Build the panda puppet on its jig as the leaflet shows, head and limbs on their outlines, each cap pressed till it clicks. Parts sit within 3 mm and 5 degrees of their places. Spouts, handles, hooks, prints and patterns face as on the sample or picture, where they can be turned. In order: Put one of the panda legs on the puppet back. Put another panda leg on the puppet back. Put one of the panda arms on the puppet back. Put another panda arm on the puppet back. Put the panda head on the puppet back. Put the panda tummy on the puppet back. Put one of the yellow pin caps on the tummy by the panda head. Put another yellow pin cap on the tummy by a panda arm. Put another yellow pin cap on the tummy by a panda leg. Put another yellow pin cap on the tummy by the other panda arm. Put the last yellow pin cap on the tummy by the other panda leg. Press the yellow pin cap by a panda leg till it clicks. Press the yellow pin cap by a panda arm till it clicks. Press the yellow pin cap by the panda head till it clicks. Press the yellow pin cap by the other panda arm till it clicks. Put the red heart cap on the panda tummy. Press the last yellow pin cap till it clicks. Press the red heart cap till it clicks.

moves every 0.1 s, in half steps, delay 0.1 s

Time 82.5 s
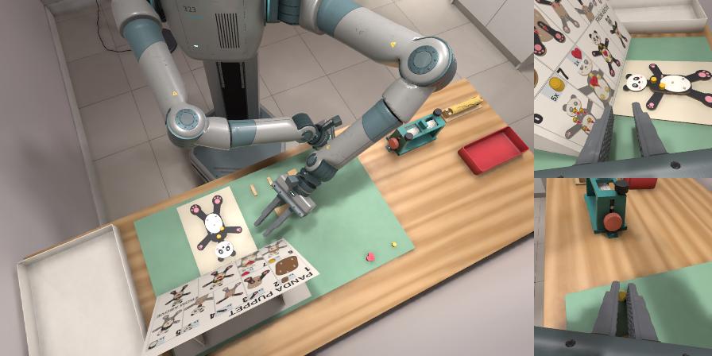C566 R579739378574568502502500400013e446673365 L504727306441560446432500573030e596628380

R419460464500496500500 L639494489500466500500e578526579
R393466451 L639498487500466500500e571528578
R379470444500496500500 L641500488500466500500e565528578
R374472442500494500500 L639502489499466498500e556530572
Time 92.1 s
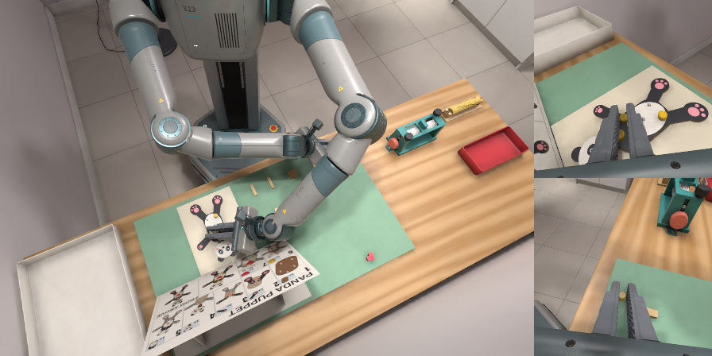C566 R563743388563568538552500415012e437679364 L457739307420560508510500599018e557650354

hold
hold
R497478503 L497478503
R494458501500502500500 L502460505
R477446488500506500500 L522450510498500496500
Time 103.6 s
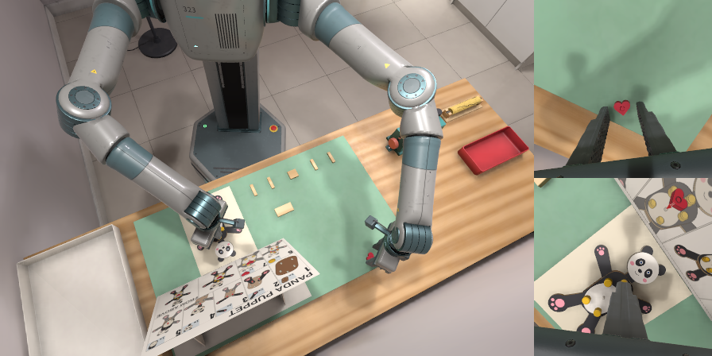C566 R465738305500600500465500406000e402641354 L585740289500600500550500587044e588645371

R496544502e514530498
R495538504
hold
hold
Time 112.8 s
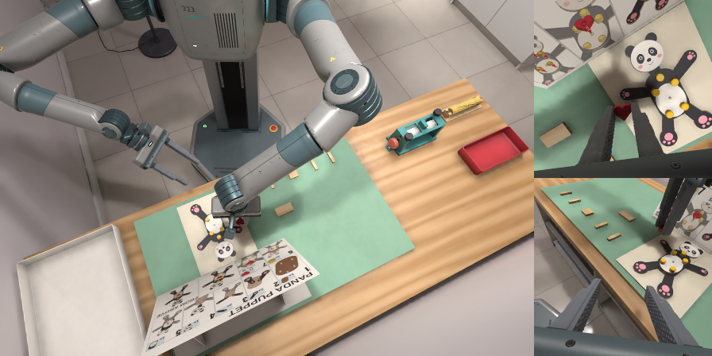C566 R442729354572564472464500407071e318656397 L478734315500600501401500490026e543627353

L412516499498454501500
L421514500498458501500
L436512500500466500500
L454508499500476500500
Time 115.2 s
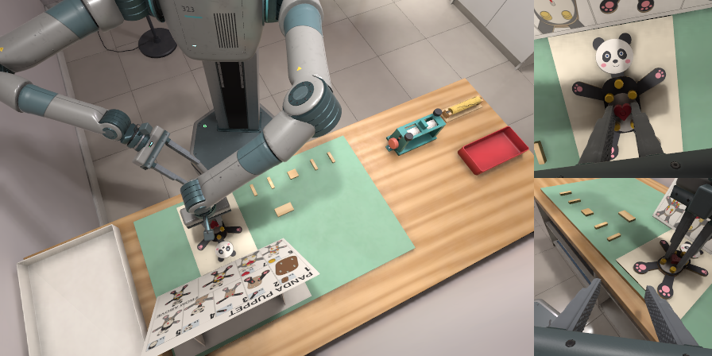C566 R442729354572564472464500407071e318656396 L461741314500600500408500460026e526632350

L501502502500500500504
hold
hold
hold
hold
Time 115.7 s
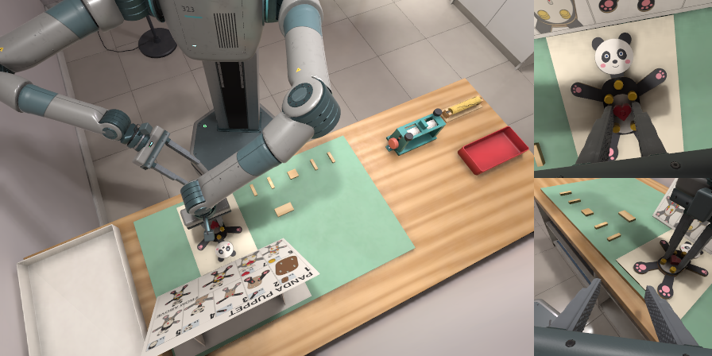C566 R443729354572564472464500407071e318656396 L461742314500600500408500460030e526632350

L503478503
L503462503
L502460504501498502500e502478504
L500474504501498502470
hold
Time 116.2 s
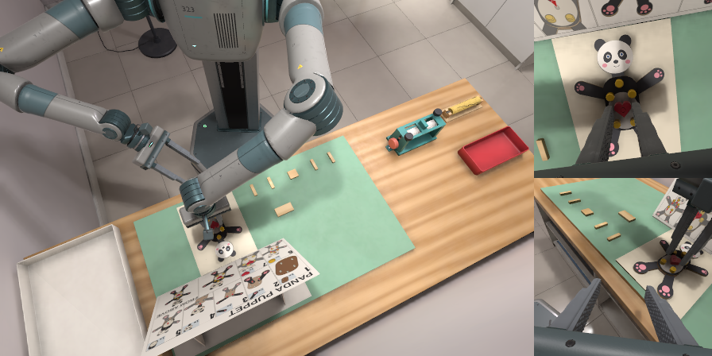C566 R443729354572564472464500407071e318657396 L461737314500600500409500459030e527629351

L501498502
hold
hold
hold
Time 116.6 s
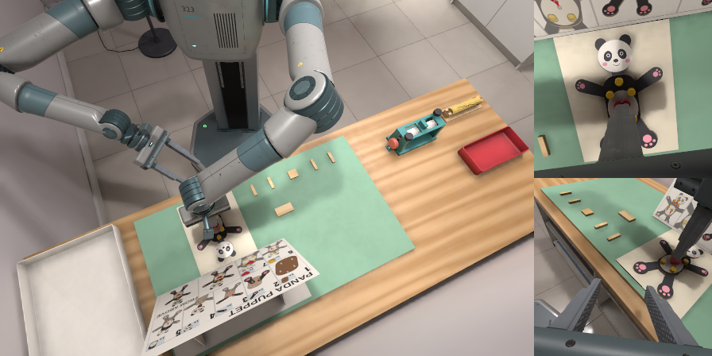C566 R443729354572564472464500407071e318656396 L461737314500600501409500459000e527628351

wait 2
L501506502
L501516502
L502534504
L503546503
L503540503
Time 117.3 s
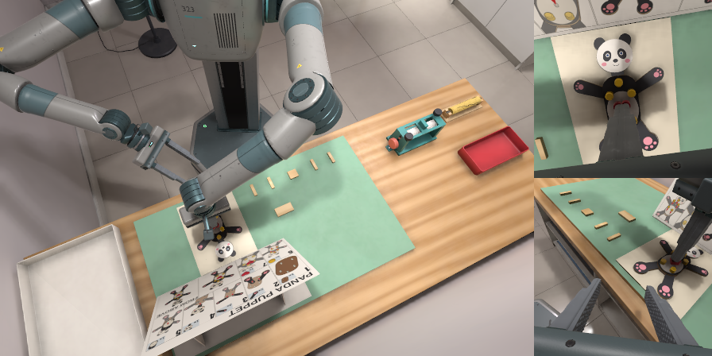C566 R442729354572564472464500407071e318656396 L461740314500600500409500459000e526631351

hold
hold
L503532503
hold
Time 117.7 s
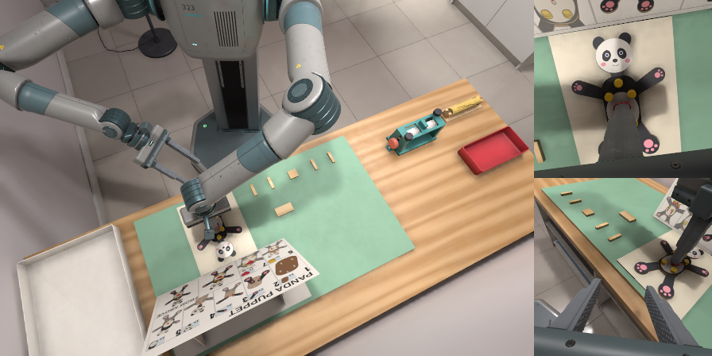C566 R443729355572564472464500407071e318656396 L461740315499600500409499459000e526632350

hold
L503496503
L504462505499500498500
L513438514494500496500
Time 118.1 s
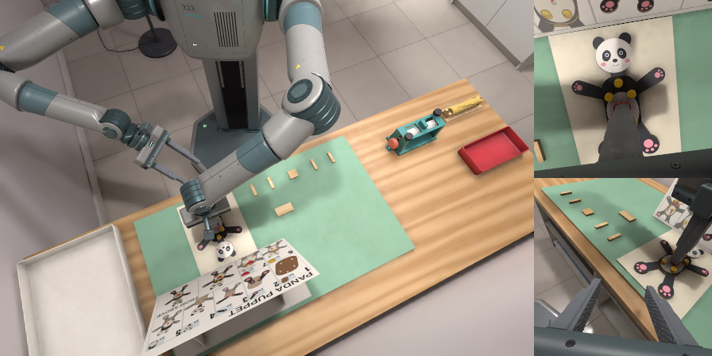C566 R442729354572564473464500407071e318657396 L461740314500600501409500459000e526631351

L522418530484502494540
L536418552474506492540
L545424563468508488540e529404531
L551430567465508485531e523410533
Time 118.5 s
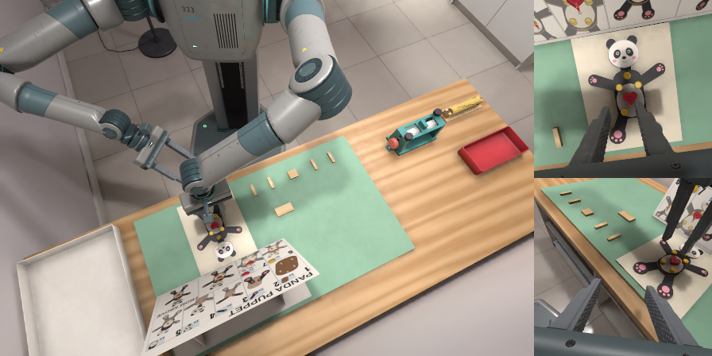C566 R443729355572564472464500407071e318656397 L465726321504599488408499461052e530614355

L552436569464508483500e524430531
L554442568462508484500e521442528
L553448571463508486500e509448526
L549454568463508486500e493452523
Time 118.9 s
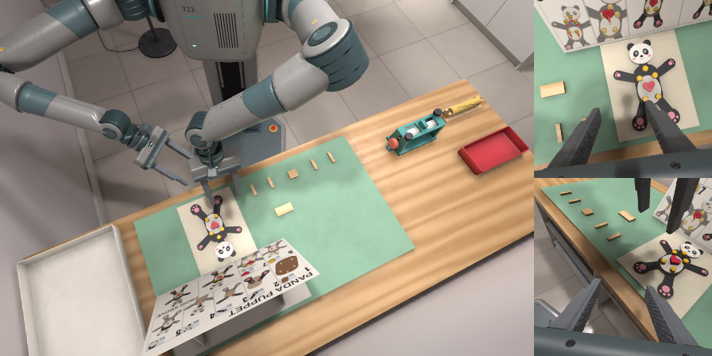C566 R443729354572564473464500407071e318656396 L474716332512593466406500466071e534602361

L544462561467508488500e481456521
L535472550474506490500e482478510
L527482536482504493500e490496502
L518490521489502496500e497506497
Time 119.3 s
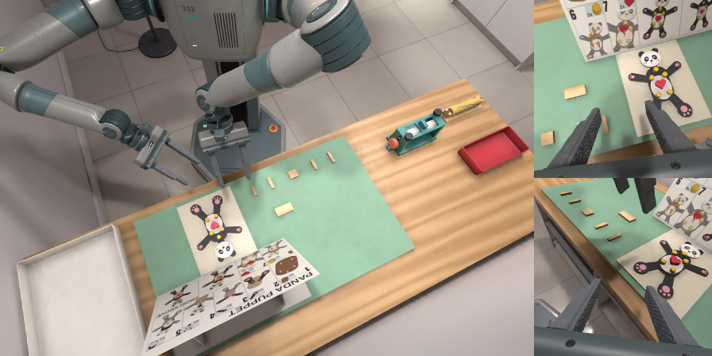C566 R442729354572564472464500407071e318656396 L480711341515585449405499470071e532597363

Le501506497
L504498505
hold
hold
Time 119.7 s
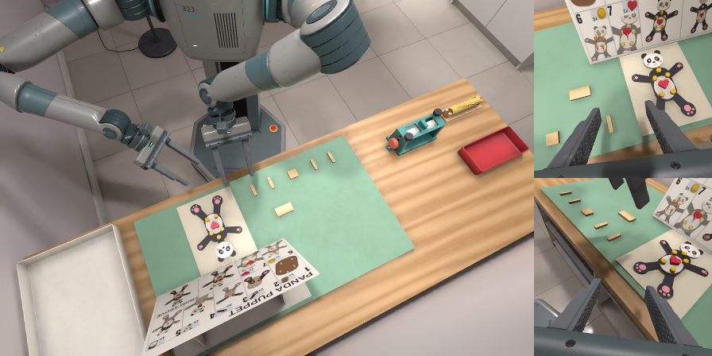C566 R443729354572564472464500407071e318656396 L481710342516584448404500470071e532597363

hold
hold
hold
hold
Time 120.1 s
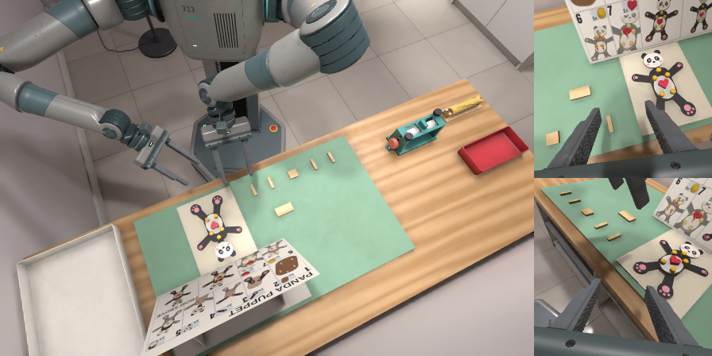C566 R443729354572564472464500407071e318656396 L481710342516584448405500470071e532597363

hold
hold
hold
hold
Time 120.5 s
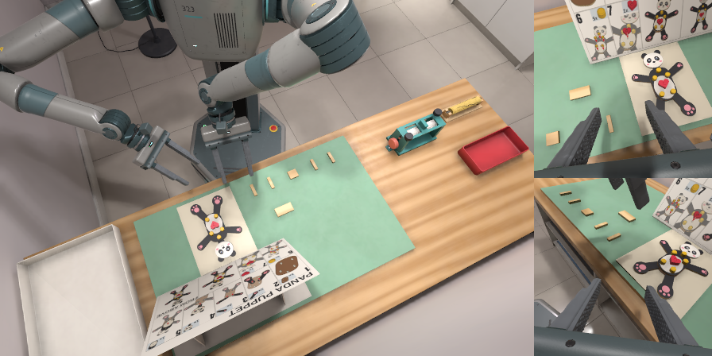C566 R443729354572564472464500407071e318656396 L481710342516584448405500470071e532597363

done
